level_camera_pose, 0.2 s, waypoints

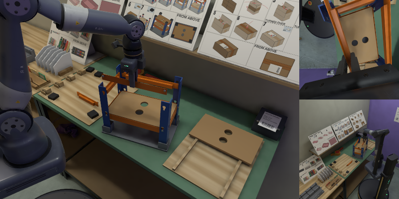R -55 523 773, -1 100 1, 35 0 94, 12. Base. Camera 817, 1 62 79, 100 -2 0
R486631443499600501535500594012 B500500500

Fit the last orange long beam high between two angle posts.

R487631440500600500535500594000
